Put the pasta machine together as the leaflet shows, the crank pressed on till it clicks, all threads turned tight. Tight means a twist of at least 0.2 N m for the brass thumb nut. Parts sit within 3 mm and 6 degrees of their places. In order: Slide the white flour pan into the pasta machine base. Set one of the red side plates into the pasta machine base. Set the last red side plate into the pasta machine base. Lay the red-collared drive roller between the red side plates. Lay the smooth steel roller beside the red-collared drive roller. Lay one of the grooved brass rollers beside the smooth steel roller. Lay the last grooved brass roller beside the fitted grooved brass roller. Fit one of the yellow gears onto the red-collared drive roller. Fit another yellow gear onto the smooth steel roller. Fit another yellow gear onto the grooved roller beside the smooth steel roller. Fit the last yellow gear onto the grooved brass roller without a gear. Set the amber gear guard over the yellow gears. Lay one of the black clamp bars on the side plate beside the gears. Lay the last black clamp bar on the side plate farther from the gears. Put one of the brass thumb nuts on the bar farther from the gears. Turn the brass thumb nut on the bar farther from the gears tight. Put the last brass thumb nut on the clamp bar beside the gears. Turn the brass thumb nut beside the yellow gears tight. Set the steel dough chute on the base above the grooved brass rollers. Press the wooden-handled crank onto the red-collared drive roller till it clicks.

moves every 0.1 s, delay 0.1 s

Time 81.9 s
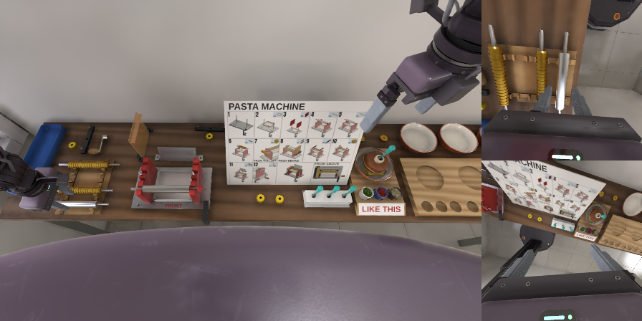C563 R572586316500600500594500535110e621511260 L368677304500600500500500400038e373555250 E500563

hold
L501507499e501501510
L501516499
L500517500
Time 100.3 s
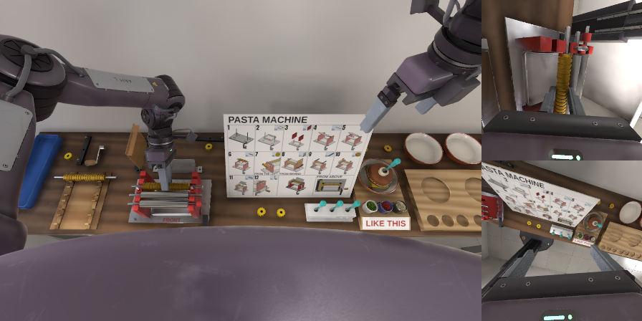C563 R572586315500600500594500535110e621511260 L447666311500574433500433426023e426559309 E500563

L499499499
hold
L499500498500500500510
L500500498500500500509
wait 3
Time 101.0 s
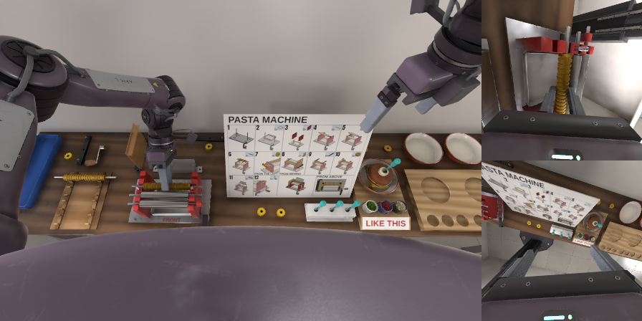C563 R572586315500600500594500535110e621511260 L447667311500574433500433426032e426559309 E500563

hold
L499498499
L499490502
L499482504500500500506
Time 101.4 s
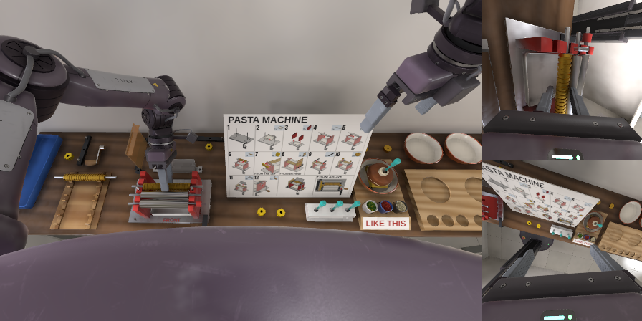C563 R572586315500600500594500535110e621511260 L447665312500574433500433426032e426558309 E500563

L499474504
L497471503501500500500
L483476504505500500500
L468486504508500500500
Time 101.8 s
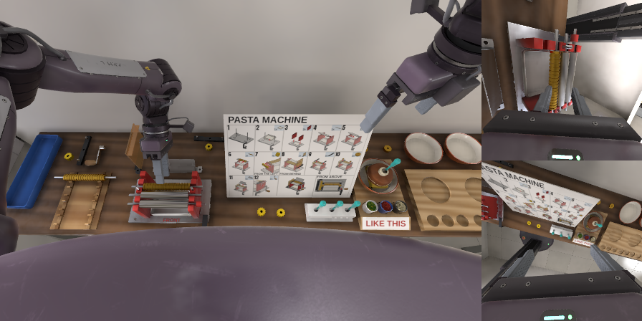C563 R572586315500600500594500535110e620511260 L443654314500577436500436423038e419550308 E500563

L456497505511500500500
L450506506513500500500e465487482
L449509507513500499500e466494479
L451509508513500500500e465502476
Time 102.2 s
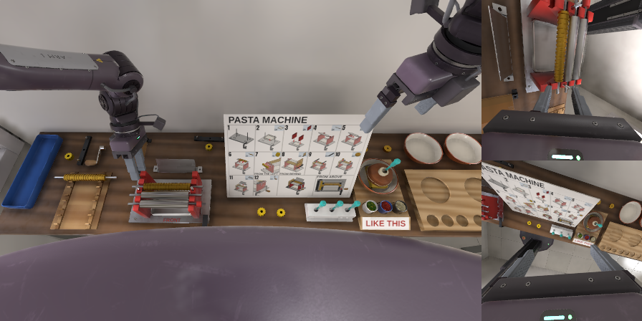C563 R572586315500600500594500535110e621511260 L423656318501587451500451413038e403545299 E500563

L451509508513500500500e466507473
L451508507513500500500e467510470
L451508507514500500500e469511467
L451509507514500501500e475510469
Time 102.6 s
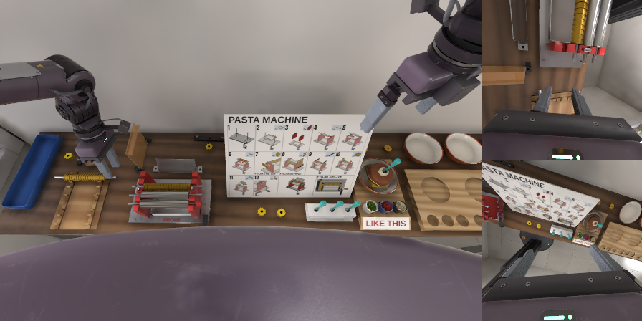C563 R572586315500600500594500535110e621511260 L401659321501595469500469405038e388547284 E500563

L451508508514500501500e478512470
L450507508513500500500
L450507508513500500500
L454509508513500500500
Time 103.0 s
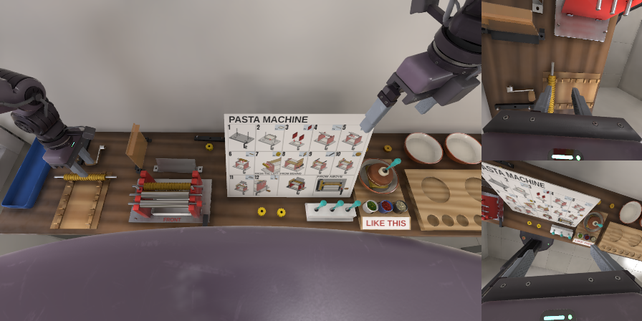C563 R572586316500600500594500535110e621511260 L379663325501599489500489401038e380551272 E500563

L465519505510500500500
L478528503507500501500
L491527502504500501500
L499520500
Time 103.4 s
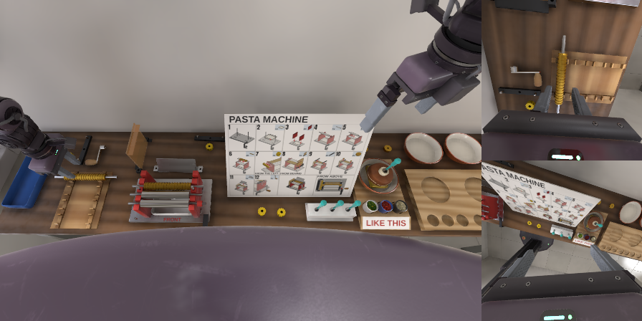C563 R572586316500600500594500535110e621511260 L368674327500600500500500400038e380556271 E500563

L502510500
L502502499
hold
L501499498
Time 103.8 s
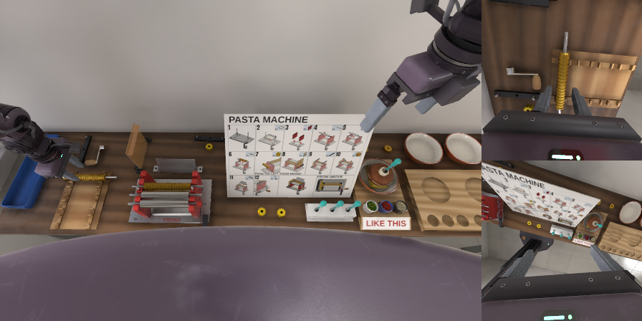C563 R572586316500600500594500535110e621511260 L368677327500600500500500400038e380557271 E500563

hold
hold
L502499500
hold
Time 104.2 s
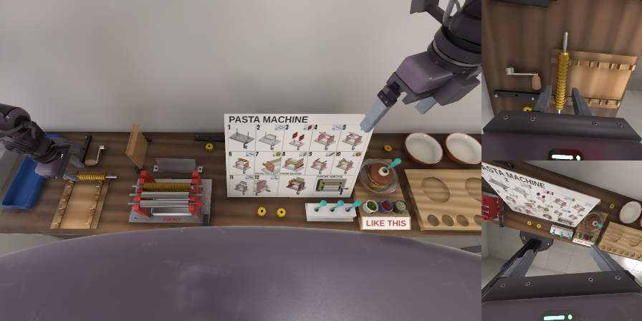C563 R572586316500600500594500535110e621511260 L368677327500600500500500400038e380557272 E500563

hold
hold
L501507498
L501515498
L501517499
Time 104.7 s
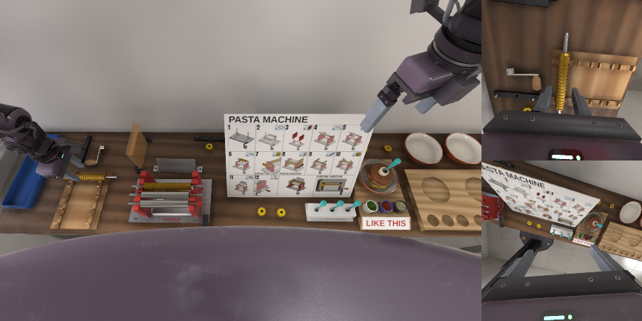C563 R572586316500600500594500535110e621511260 L368679327500600500500500400038e381559273 E500563

L501515499
L501513499
L501510499
hold
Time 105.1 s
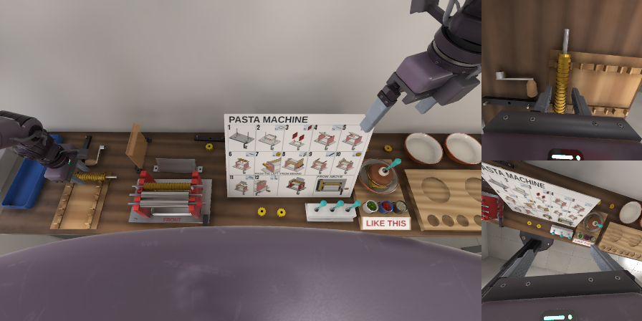C563 R572586316500600500594500535110e621511260 L368686327500600500500500400038e384563276 E500563

hold
L501499499500500500462
hold
hold
hold
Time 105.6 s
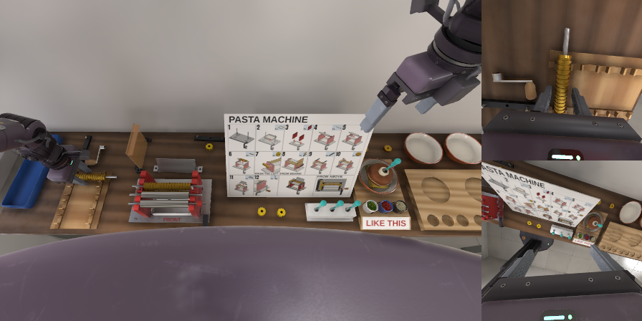C563 R572586316500600500594500535110e621511260 L368687327500600500500500400038e384563276 E500563

hold
hold
hold
hold
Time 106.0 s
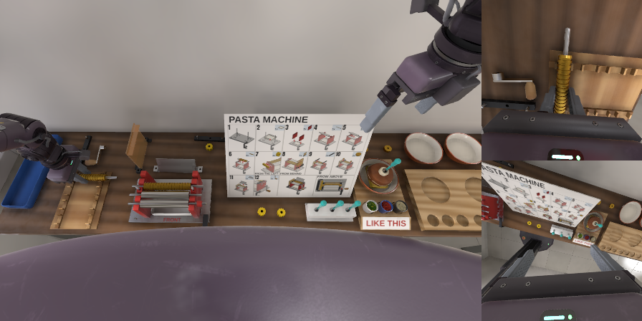C563 R572586316500600500594500535110e621511260 L368687327500600500500500400023e384563276 E500563

L500497499
L500490499
L501481499
L501473498497500500500
L501466497494500500500
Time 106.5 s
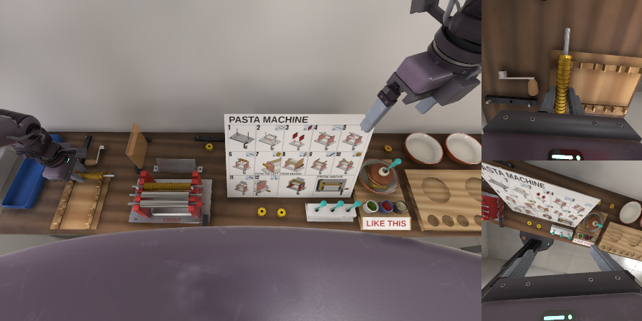C563 R572586316500600500594500535110e621511260 L368680327500600498500498400023e382560274 E500563

L503458496489500500500
L507454495484500500500
L520460494482500500500
L533470493481500500500
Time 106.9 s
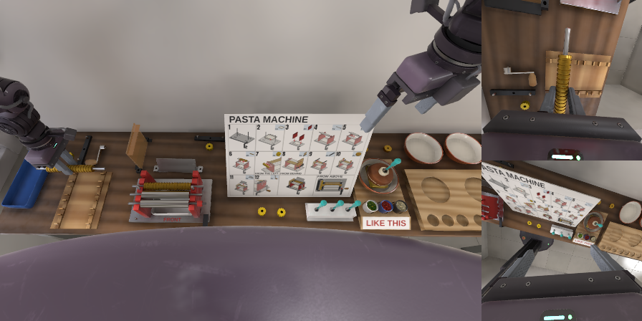C563 R572586316500600500594500535110e621511260 L372663325501597478500478403023e385554280 E500563

L544482492481500501500
L552490491481500500500e538506540
L555494490481500500500e547505543
L555494491483500500500e550503540
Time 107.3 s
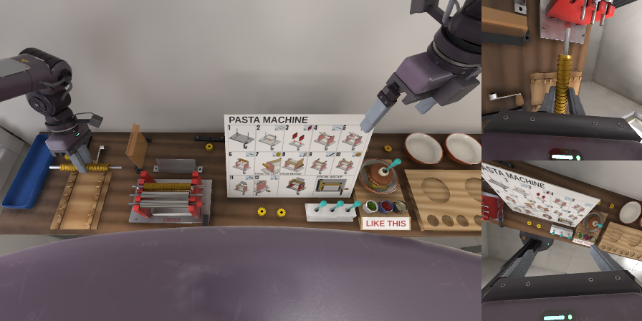C563 R572586316500600500594500535110e621511260 L393658322501587451500451413023e400555296 E500563

L555493493487500500500e544500528
L555493493491500500500e534499519
L554494493493500500500e530499515
Re498498503 L553495493494500500500e530499514
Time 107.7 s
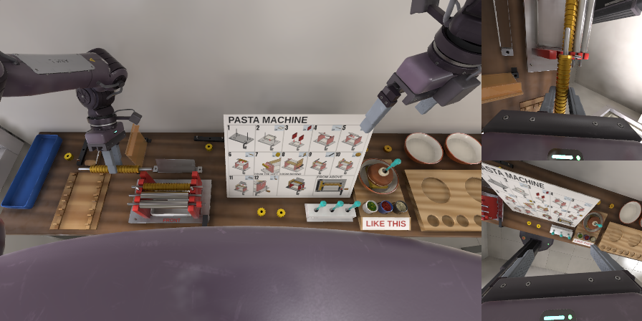C563 R572585315500600500594500535110e621510259 L417654320500578438500438422023e414552305 E500563

L553494494495500500500e533497513
L553495494496500500500e534495512
L551499494e529498510
L546503496e525501507
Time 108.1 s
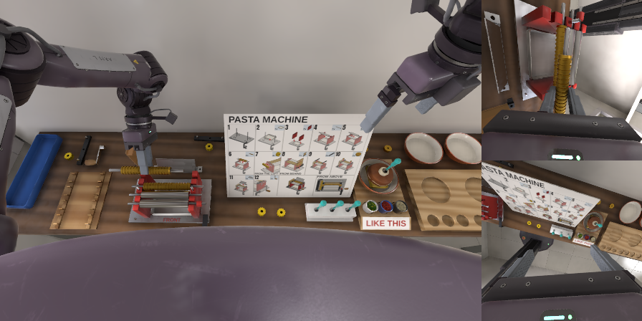C563 R572586315500600500594500535110e621511260 L440654318500574433500433426023e426551310 E500563

L527512496e520508505
L508518497e515513502
L498513498
hold
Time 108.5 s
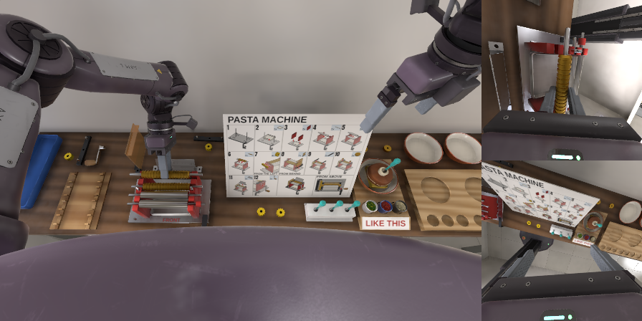C563 R572586315500600500594500535110e620511260 L447660318500574433500433426023e431554311 E500563

hold
hold
hold
hold
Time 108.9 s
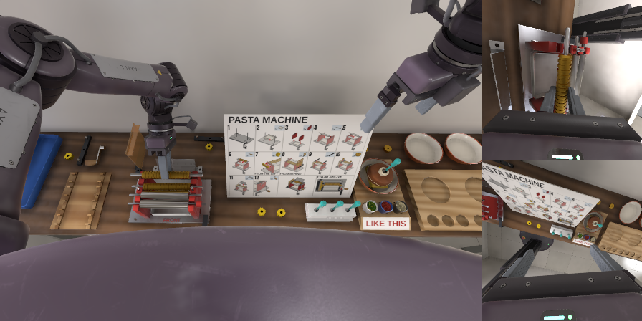C563 R572586315500600500594500535110e621511260 L447660318500574433500433426023e431554311 E500563

hold
L498499498
hold
hold
hold
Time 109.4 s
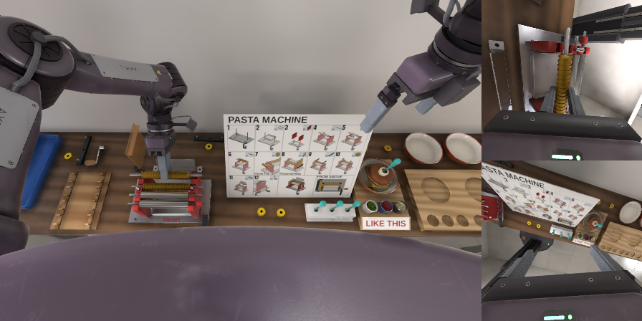C563 R572586315500600500594500535110e621511260 L447660318500574433500433426023e431554311 E500563

hold
L500501498
L500503498
L499504499
L499504499
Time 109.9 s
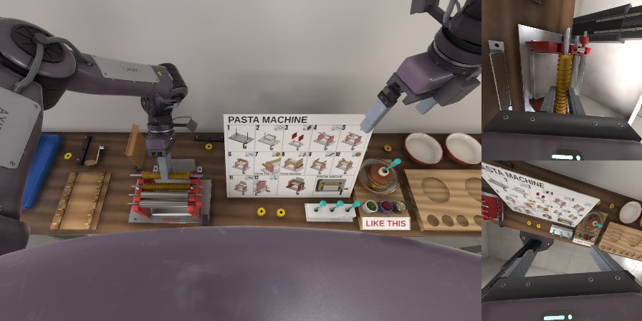C563 R572586315500600500594500535110e621511260 L447661318500574433500433426023e431555311 E500563

L499504498
L499504498
L499503498
L500503498
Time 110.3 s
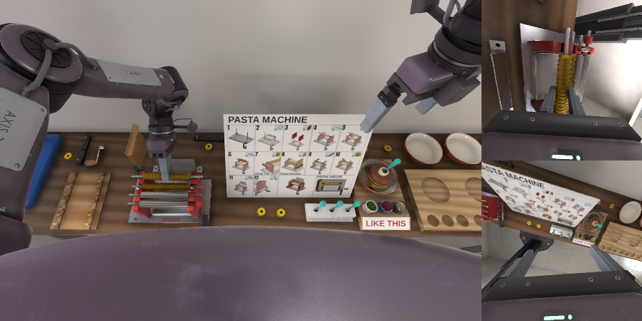C563 R572586315500600500594500535110e621511260 L447664318500574433500433426023e432557311 E500563

L500504499
L499504498
L499503498
L499503498
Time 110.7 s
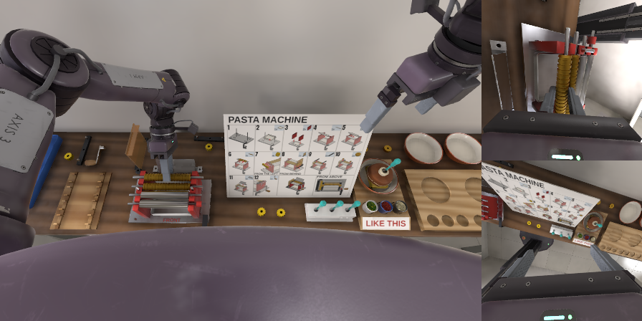C563 R572586315500600500594500535110e621511260 L447666318500574433500433426023e433559311 E500563

hold
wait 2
L500499498500500500510
L500499498500500500509
hold
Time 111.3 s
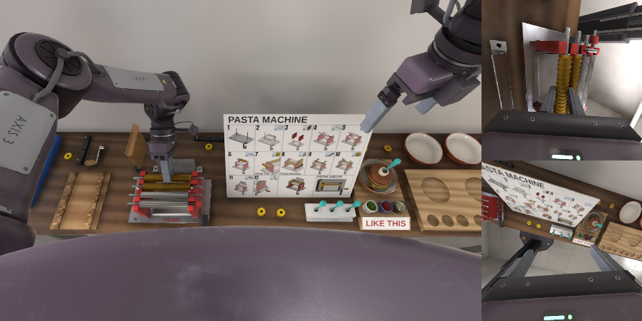C563 R572586315500600500594500535110e621511260 L447666318500574433500433426023e434560311 E500563

hold
hold
hold
L499495500
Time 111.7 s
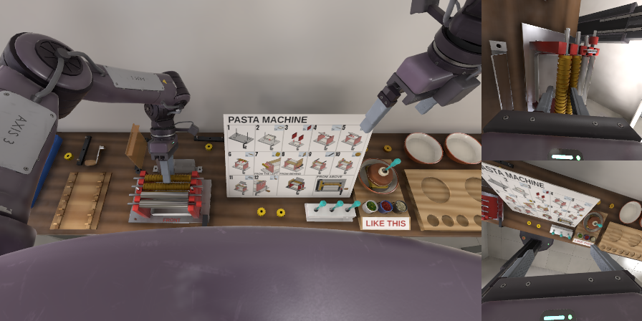C563 R572586315500600500594500535110e621511260 L447666318500574433500433426032e434560311 E500563

L499486503
L499477505500500500508
L499470504
L505467500501499500500
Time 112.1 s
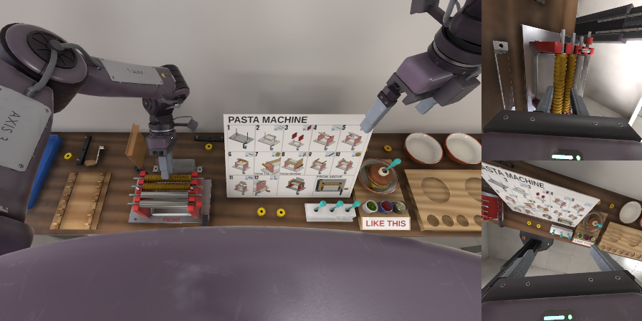C563 R572586315500600500594500535110e621511260 L447659320500574433500433426032e432553311 E500563

L515467494503497500500
L527479489506495500500
L539498486509494500500e482496494
L547510484511492500500e486505496
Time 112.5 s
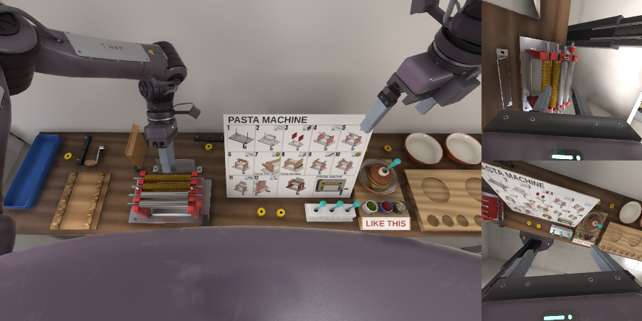C563 R572586315500600500594500535110e621511260 L456649318503579439504439421040e422546309 E500563

L550513485511491500500
L550513486511491500500
L549512485511491500500
L548512485512491500500
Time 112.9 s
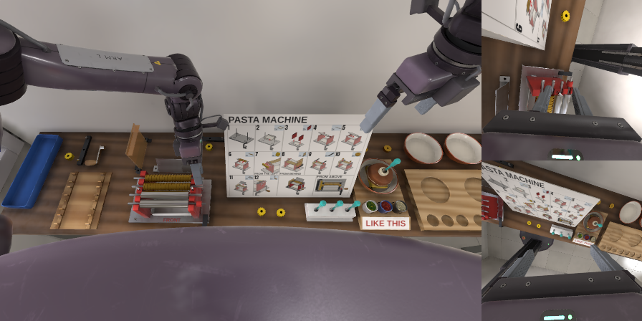C563 R572586316500600500594500535110e621511260 L478655312509588454516453413040e420552308 E500563

L548512485512492500500e517513505
L548512485511492500500e522513505
L548512485511491500500e526515505
L548512486512491500500e530517504
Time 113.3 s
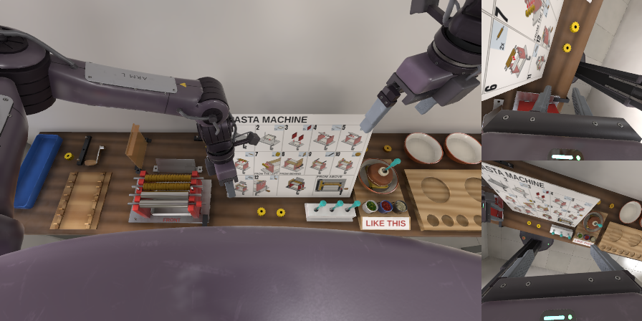C563 R572586316500600500594500535110e620511260 L500660306513595472527469409040e430558311 E500563

L547512486511492500500e536516503
L547512486511492500500e541516501
L547512485512491500500e545516498
L541517488512491500500e543517495
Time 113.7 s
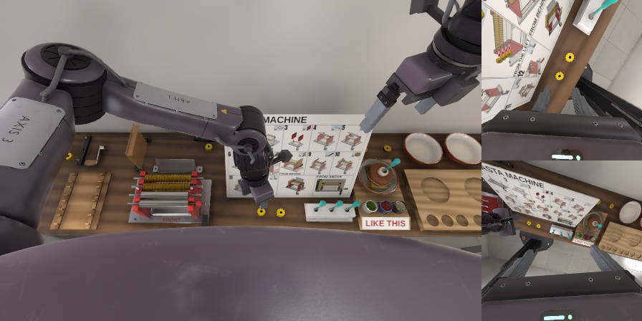C563 R572586316500600500594500535110e620511260 L522666300515598491539485409040e448565311 E500563

L529527492512492500500e537521491
L516530496510493500500e525521490
L506526499e514515492
L500517501502499499500
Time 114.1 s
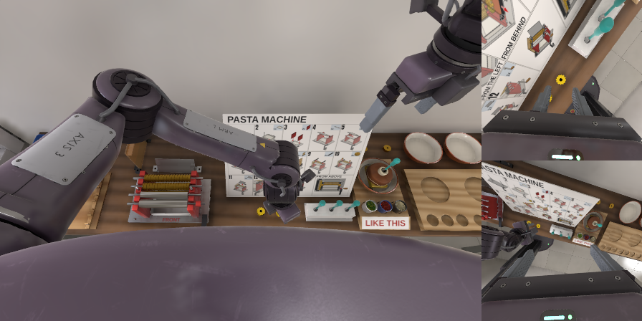C563 R571586316500600500594500535110e619510260 L533677297515599508550499413040e459574307 E500563

hold
hold
L499499499
hold
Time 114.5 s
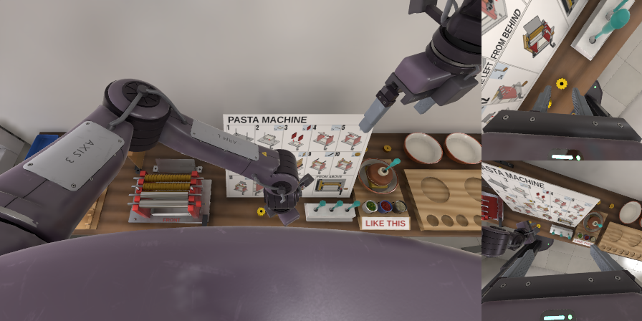C563 R571586316500600500594500535110e620510260 L534680298516598508550500413040e460575307 E500563

L500504499
L501513500
L502518500
L502517501
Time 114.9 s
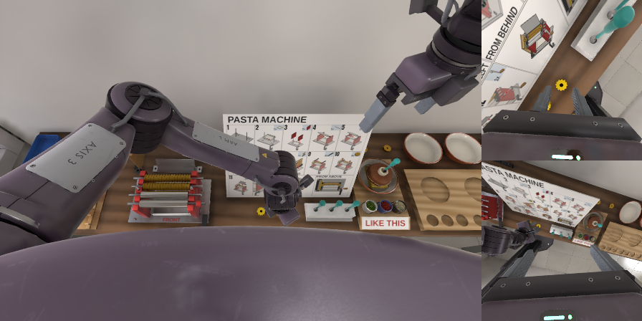C563 R571586316500600500594500535110e620510260 L534684298515598508550500413040e461578306 E500563

L502514500e504513493
L501512500e501514493
L500508500e500510495
L499503499501500500500
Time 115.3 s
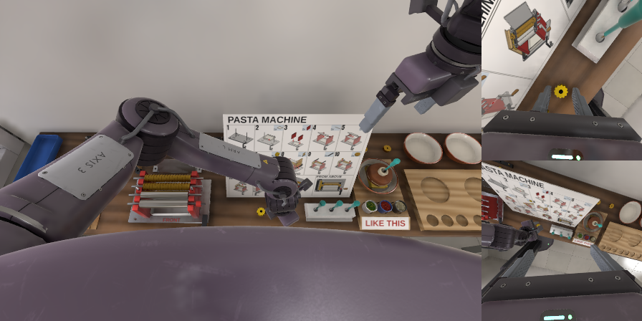C563 R571586316500600500594500535110e620510260 L535691298515598508550499413040e462583303 E500563

hold
hold
L499499499500500500460
hold
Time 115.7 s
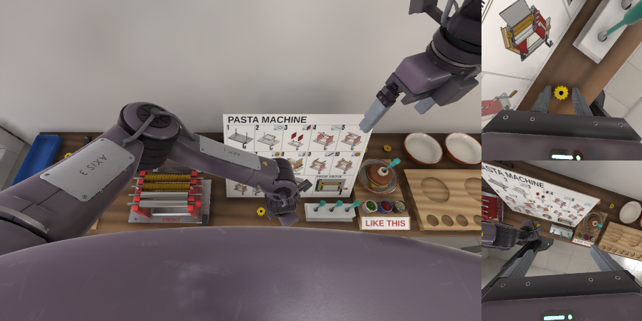C563 R571586316500600500594500535110e620510260 L535691299515598509550500413040e462583303 E500563

hold
hold
hold
hold
L499496499
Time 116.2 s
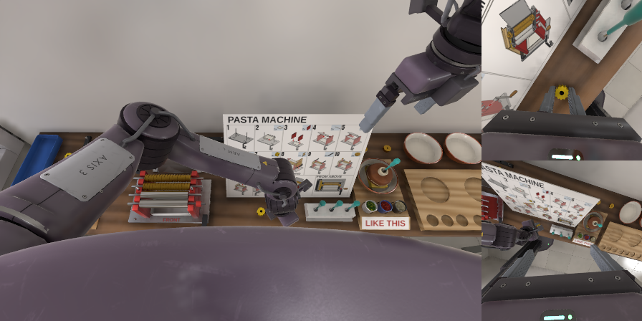C563 R571586316500600500594500535110e620510260 L535691299515598509550500413024e462583303 E500563

L499489499
L499483499
L499479499
L499474499
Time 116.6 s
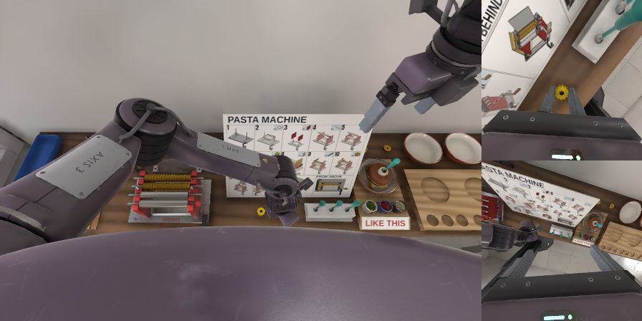C563 R571586316500600500594500535110e620510260 L535686298515598509550500413024e460580305 E500563

L499467500
L499468499e498484507
L499476499e500488505
L499486499e501493503
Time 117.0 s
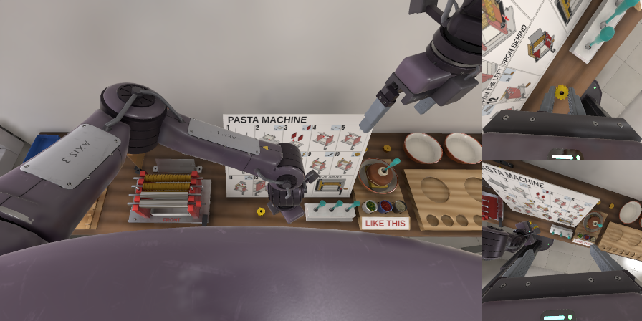C563 R571586316500600500594500535110e620511260 L536673298515598509550500413024e458574307 E500563

hold
L499498499
hold
hold
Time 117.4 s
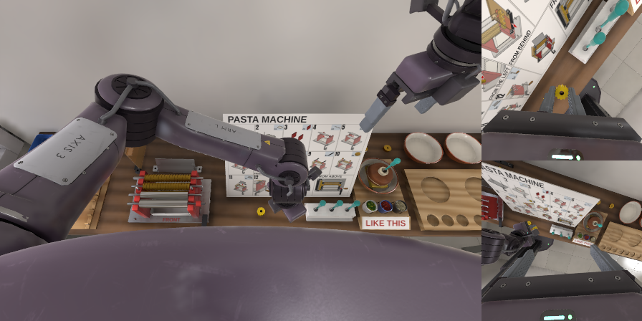C563 R571586316500600500594500535110e620510260 L535670299515598509550500413024e458573308 E500563

hold
hold
L499500500
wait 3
B502504500
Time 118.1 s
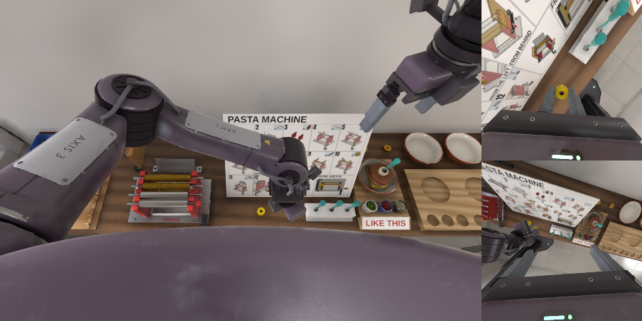C563 R571586316500600500594500535110e620510260 L535670299515598509550500413024e458573308 E500563

B507515500
B513529500
B518540500
B520543500
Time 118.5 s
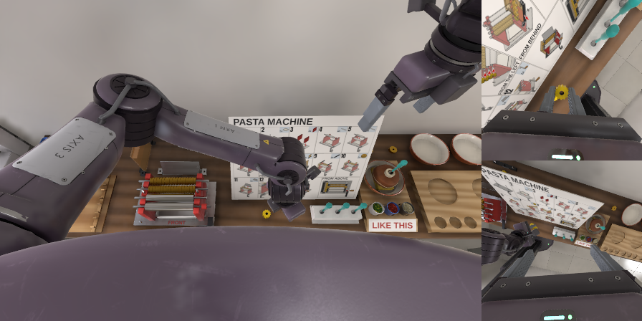C563 R569586316499600500594500535110e616510262 L533671300515598509550501413024e454573309 E500563

B518539500
B513528500
L507499494500500501500 B505512500
L509499494
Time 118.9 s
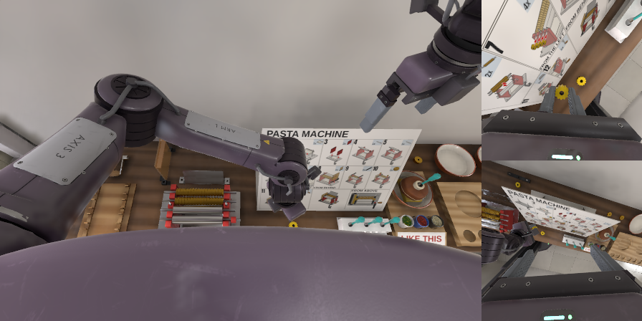C564 R573585315501600500594499535110e625511257 L538670297516598508550499413024e463573306 E500563

hold
hold
hold
hold
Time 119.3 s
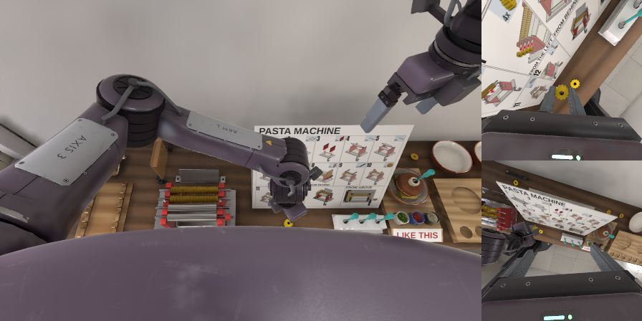C563 R571586316499600500594501535110e617510262 L534671299514599509550501413024e456573309 E500563

hold
hold
hold
hold
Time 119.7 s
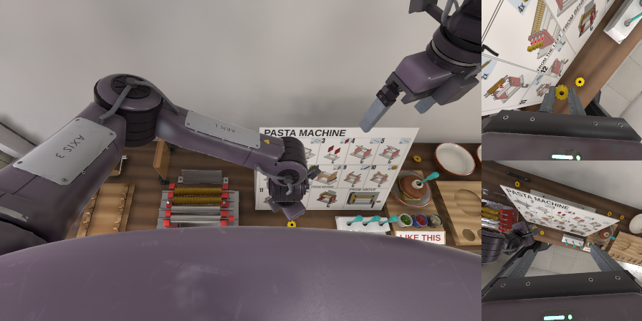C563 R572586315500600500594500535110e621511259 L536670298515598508550500413024e459573307 E500563

L501488498499498497500
L499476499496496493500
L497465500494495490500
R495499500 L496458498493493488500
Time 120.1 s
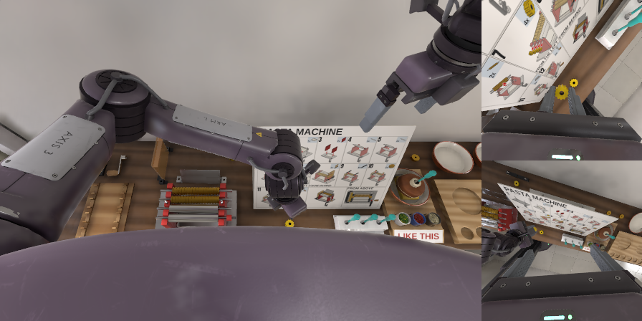C563 R571586316500600500594500535110e619510261 L535661299524597505554491416024e449571310 E500563

L490462496492492487500e454492502
L482472494492492486500e445496496
L471484494492492486500
L460494493492493486500
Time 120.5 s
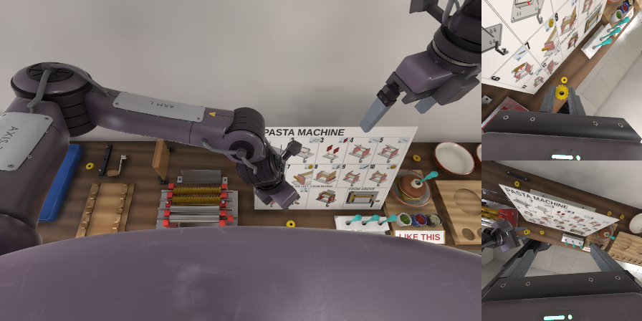C563 R571586316500600500594500535110e620510260 L528648297543590498560470426024e425569307 E500563

L454500493492493486500
L452502493492492486500
L452502494492492486500e437496450
L452502494492492486500e446490447
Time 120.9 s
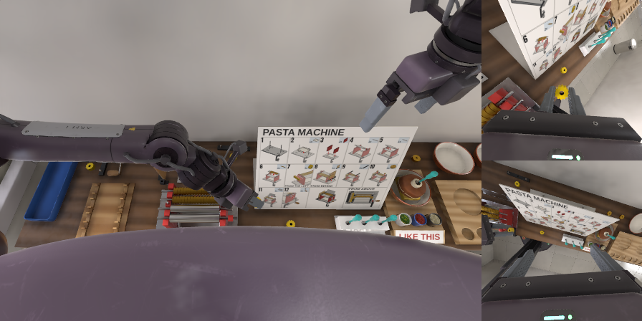C563 R572586316500600500594500535110e621511260 L508649294562579493559449438024e395570288 E500563

L453502494492492486500e455488446
L452502494492492486500
L452501495492492486500
L452501495492492487500
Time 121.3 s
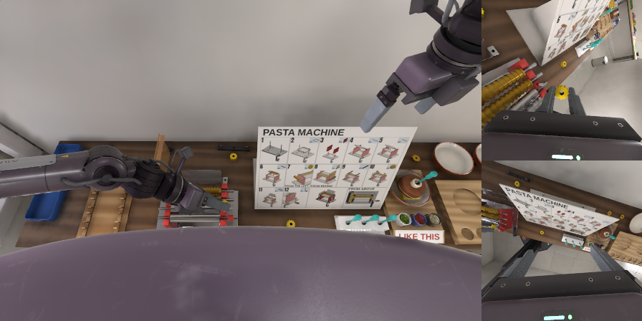C563 R572586316500600500594500535110e621511261 L487650292578562494553430452024e378565264 E500563

L452501495492492487500
L452501495492492486500
L453501495492492486500
L453500495492493486500
